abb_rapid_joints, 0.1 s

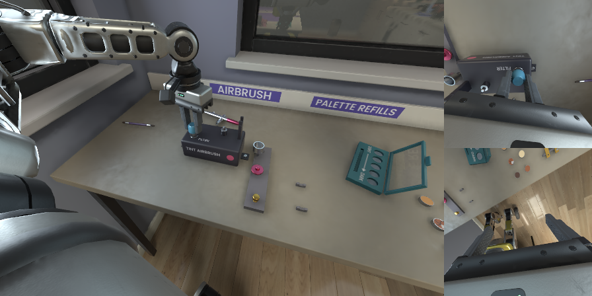R joints -8 131 34 108 -44 95 -144, 334 -281 315, 0 0 -100, 0 -100 0, 110. L joints 118 66 -119 109 99 -83 40, 409 318 100, 0 0 -100, 0 100 0, 27. Torso joints 392. Base. Head 31 45. Camera 110 42 408, 61 37 -70, 52 -86 0
T_ROB_R: MoveAbsJ [-7.9,131.3,34.1,108.3,-44.1,94.7,-143.8], vmax, fine, tool0;
T_ROB_R: g_MoveTo 110.0;
T_ROB_L: MoveAbsJ [117.5,65.9,-119.0,109.1,99.3,-83.1,39.7], vmax, fine, tool0;
T_ROB_L: g_MoveTo 26.5;
Set_torso [391.6];
Set_base [0.0,0.0,0.0];
Set_head [31.2,44.5];

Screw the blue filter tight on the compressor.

T_ROB_R: MoveAbsJ [-7.9,131.2,34.0,108.4,-44.2,94.6,-143.8], vmax, fine, tool0;
T_ROB_L: MoveAbsJ [117.4,66.0,-118.9,109.5,98.8,-82.9,12.2], vmax, fine, tool0;
T_ROB_L: g_MoveTo 16.7;
